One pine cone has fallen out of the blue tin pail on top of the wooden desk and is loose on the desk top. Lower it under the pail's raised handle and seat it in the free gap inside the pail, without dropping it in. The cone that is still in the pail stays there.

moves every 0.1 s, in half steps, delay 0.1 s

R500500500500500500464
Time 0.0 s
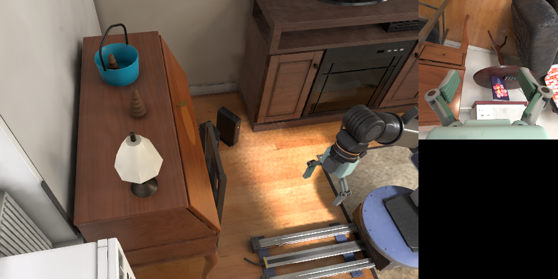C552 R588708369478594475556491418096e622665390

R496498505504496501500
R492492514510488501500
R484486525518480503500
R479482536524472503500
R474480540528466504500
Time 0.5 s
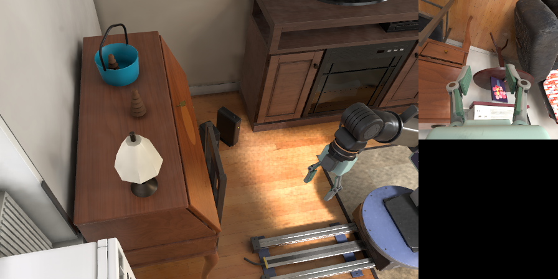C552 R586706372478595479562496421060e620664390

R472478546532464505500
R470476547534462506500
R471474548534462506500
R470474547534462506500
R470474547534462506500
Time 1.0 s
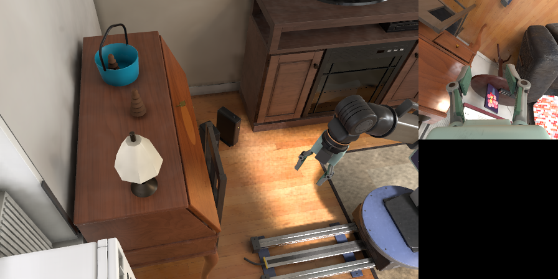C552 R581702381478597495579514441060e615659390

R470474547534462506500
R470474547534460506500
R470474547534460506500
R470474547534460506500
R470474547534462506500
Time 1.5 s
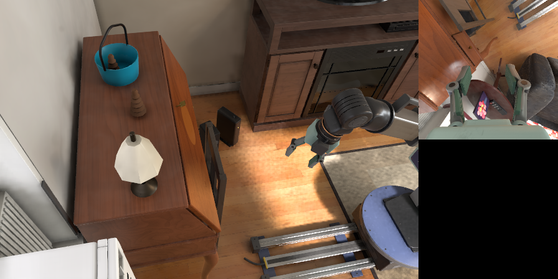C552 R574696390474596511591528470060e611654390

R470474547534462506500
R470474547534462506500
R470474547534462506500
R470474547534462506500
R470474547534462506500
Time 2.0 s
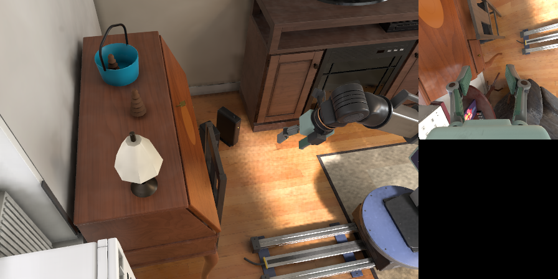C552 R568691400465591524594535503060e609652392

R468472547534460506500
R468472547534460506500
R468472547534462506500
R470474547534462506500
R470474545534462506500
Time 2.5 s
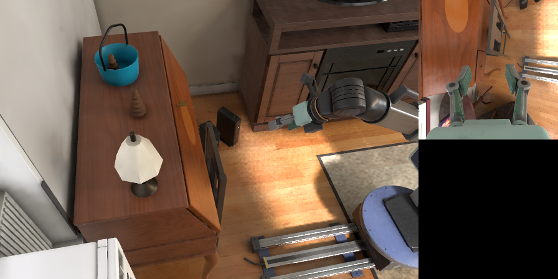C552 R561685411453581534586533539060e609651396

R470472545534460506500
R468472545534460506500
R468472547536462506500
R468474547534462506500
R468474545533462508500
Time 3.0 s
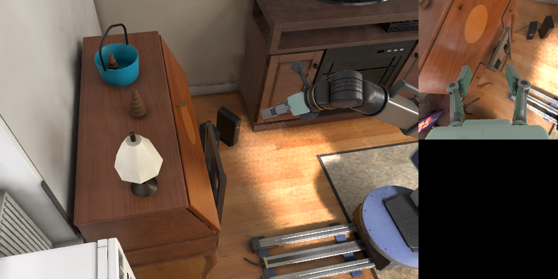C552 R555680419441572538572525565060e610652401

R470472545533460508500
R470472545534460506500
R471474544534462506500
R471476542532466505500
R475480534526470505500
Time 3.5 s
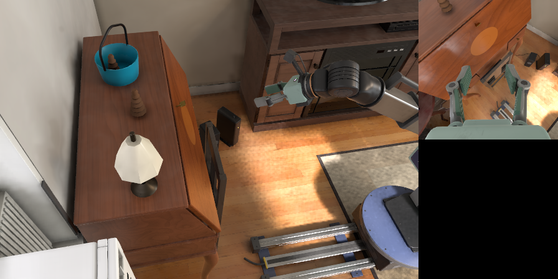C552 R549675428429561535550509586060e611653410

R482484526520476504500
R489488518513484504500
hold
R497498503
hold
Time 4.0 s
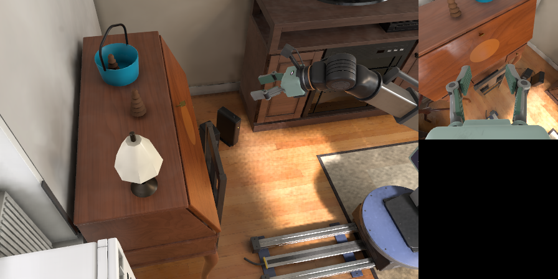C552 R546672432423555532538500592060e612653416

hold
hold
B501500500
B507500500
R500500500 B519500500
B532500500
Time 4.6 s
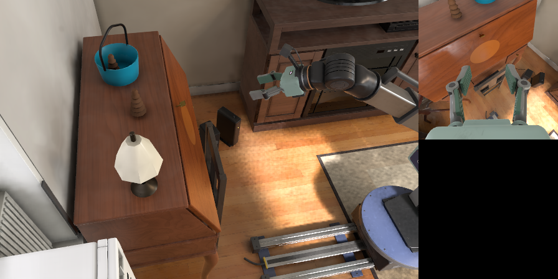C552 R544672432423555532538500592060e611654416

B544499500
B552499500
B558500499
B562499499
B564499500
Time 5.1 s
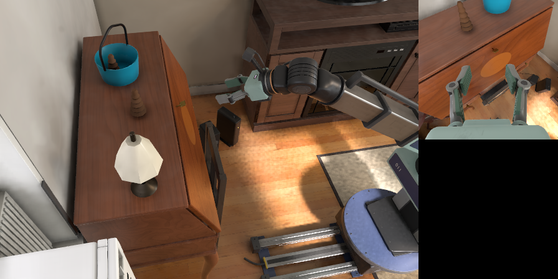C552 R518672427423555532538500592060e587653412

B562500500
B557500500
B550499500
B541499500
B530500500
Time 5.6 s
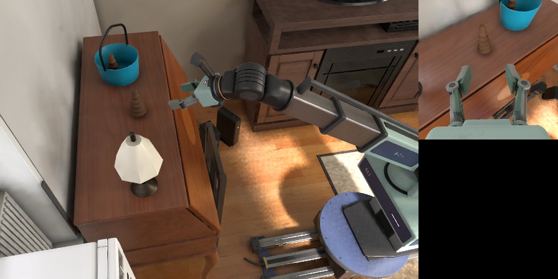C552 R487672421423555532538500592060e555653406

B517500500
hold
hold
hold
hold
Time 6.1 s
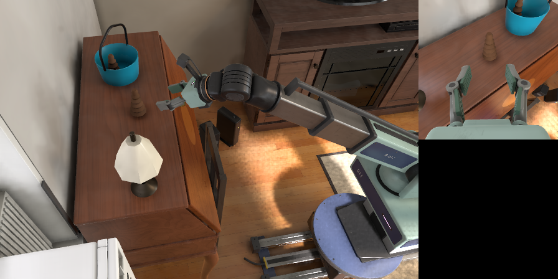C552 R481672420423555532538500592060e547653404

hold
R478508510
R452518521
R423530536
R406536543
R402538544
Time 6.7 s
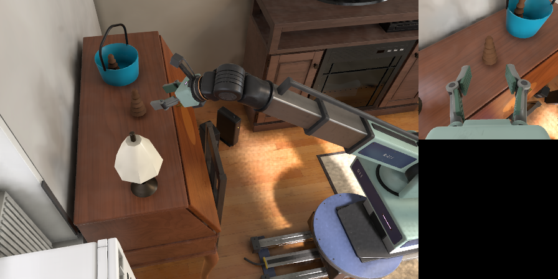C552 R475674423423555532538500592060e541655406

R406534543
R423530536
R440522526
R464514515
hold
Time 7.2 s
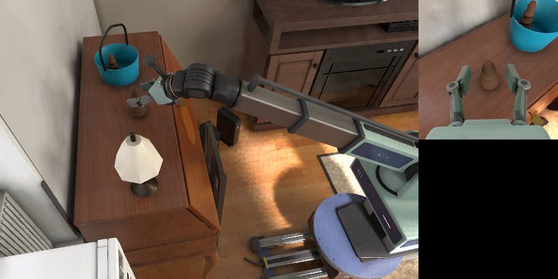C552 R458681431423555532538500592060e524660413

hold
hold
R499500502500500500462
hold
hold
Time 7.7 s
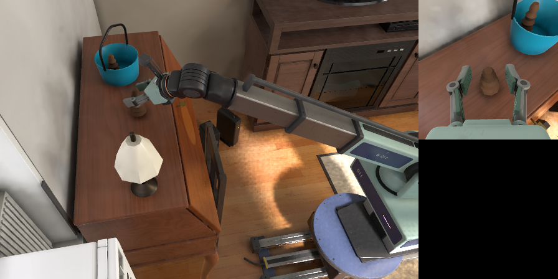C552 R456682432423555532538500592052e522661414

hold
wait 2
R500496500
R500478500
R499456504
R498434522
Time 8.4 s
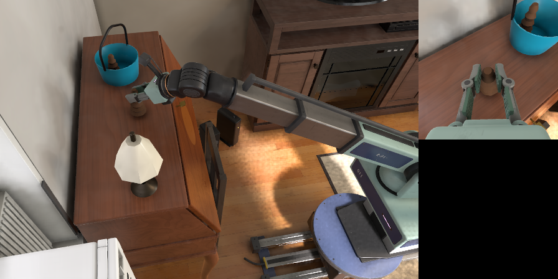C552 R455681432423555532538500592024e522660414

R493422546501498498500
R489420572
R487424588
R487434600
R486446606
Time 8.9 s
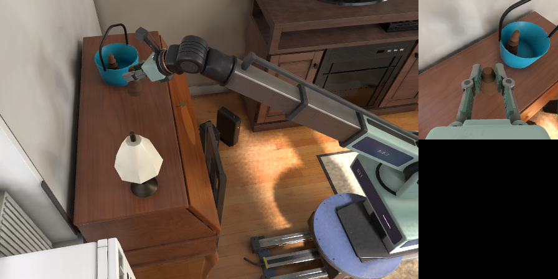C552 R454667441423555531538500593024e520647423

R485460608
R485474608499498502500
R486488604
R488496599
R489502580
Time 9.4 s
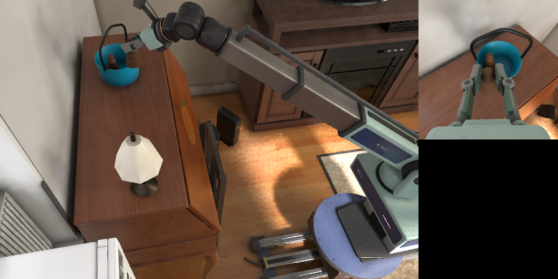C552 R451659463422555531537500593024e517639442

R490502562
R494502536
hold
R500500506
hold
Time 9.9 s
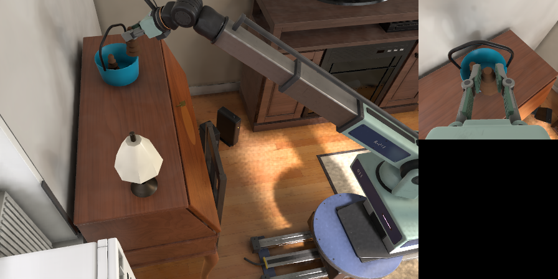C552 R449659474422555530536500593024e515640453

hold
hold
R482510503501500498500
R464520508
R450532515
R448540520
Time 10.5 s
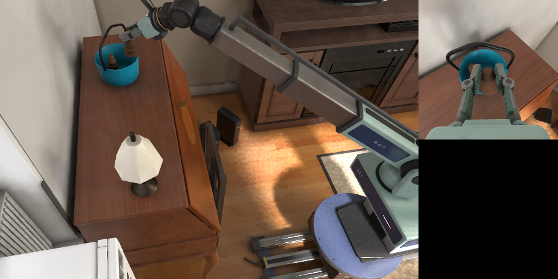C552 R446661475423556530536500593024e513640453

R458550523
R467558526
R476562524
R481560524
R484558518
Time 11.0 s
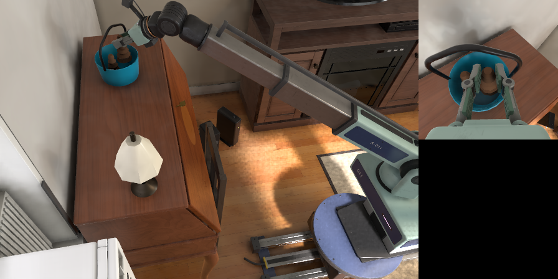C552 R439671480423556531537500593024e505649457

R488548513
R494540507
R497532503
R499520502
hold
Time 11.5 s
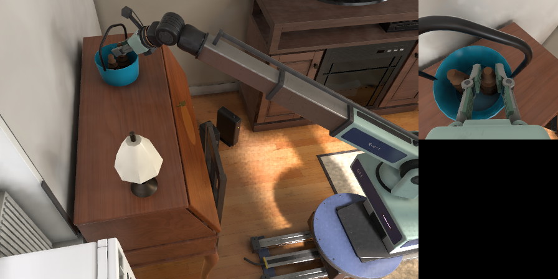C552 R437680482423556531536500593024e503658459

R500504500
hold
hold
R500502500500500500511
hold
hold
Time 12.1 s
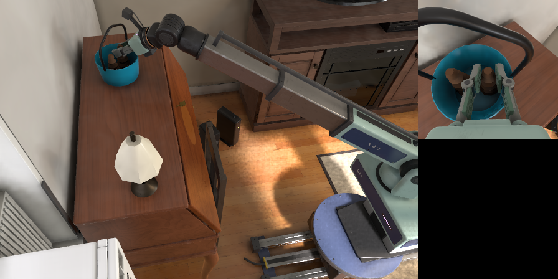C552 R437681482422555531537500593024e504659459

hold
hold
hold
R507494496
R524484490
R540472485
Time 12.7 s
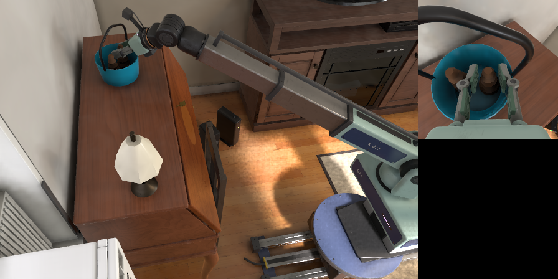C552 R437681482423555531536500593036e504659459

R552462480
R561452476
R573444471499500498500
R582436468
R589428466499498496500
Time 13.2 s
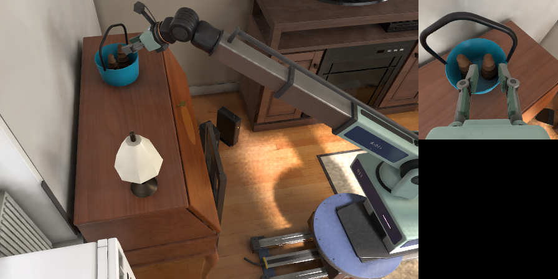C552 R449672477423556530537500593036e514652456

R587428465499498496500
R580432467
R569442472499498498500
R552456478
R536470485
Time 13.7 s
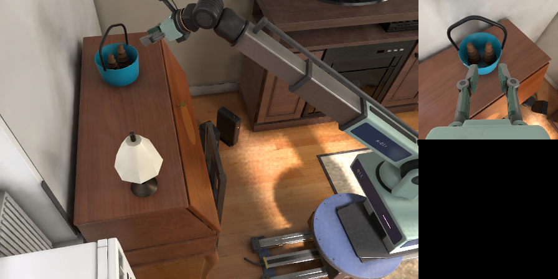C552 R465658471424558529535500594036e529640450

hold
hold
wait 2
R502500501
hold
hold
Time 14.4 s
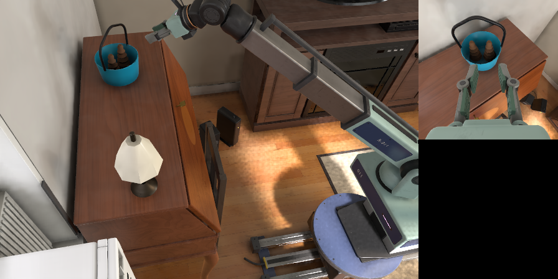C552 R469656469424558529535500594036e533636449

R500500500
hold
hold
hold
hold
